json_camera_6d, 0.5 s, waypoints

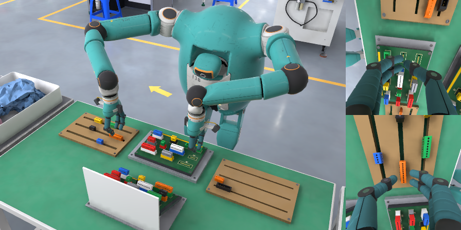R -235 58 1317, 0 79 62, 45 -55 70, 26, tips 0 -22 145, 12 21 146, -12 21 147. L 83 121 1190, 2 78 63, -40 58 -71, 0, tips 0 9 144, 12 -8 146, -12 -8 145. Base. Camera 880, 2 -81 -58
{"right": {"position": [-0.235, 0.058, 1.317], "rotation": [-0.895, -0.272, 0.353, 0.445, -0.555, 0.703], "gripper": 0.026, "thumb": [0.000, -0.022, 0.145], "index": [0.012, 0.021, 0.146], "middle": [-0.012, 0.021, 0.147]}, "left": {"position": [0.083, 0.121, 1.190], "rotation": [0.915, 0.243, -0.321, -0.402, 0.582, -0.706], "gripper": 0.000, "thumb": [0.000, 0.009, 0.144], "index": [0.012, -0.008, 0.146], "middle": [-0.012, -0.008, 0.145]}, "base": [0.000, 0.000, 0.000]}

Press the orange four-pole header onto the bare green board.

{"right": {"position": [-0.235, 0.059, 1.317], "rotation": [-0.895, -0.272, 0.353, 0.446, -0.555, 0.703], "gripper": 0.026, "thumb": [0.000, -0.022, 0.145], "index": [0.012, 0.021, 0.146], "middle": [-0.012, 0.021, 0.147]}, "left": {"position": [0.111, 0.139, 1.169], "rotation": [0.997, 0.047, -0.068, -0.083, 0.614, -0.785], "gripper": 0.048, "thumb": [0.000, 0.033, 0.145], "index": [0.012, -0.032, 0.147], "middle": [-0.012, -0.032, 0.146]}, "base": [0.000, 0.000, 0.000]}
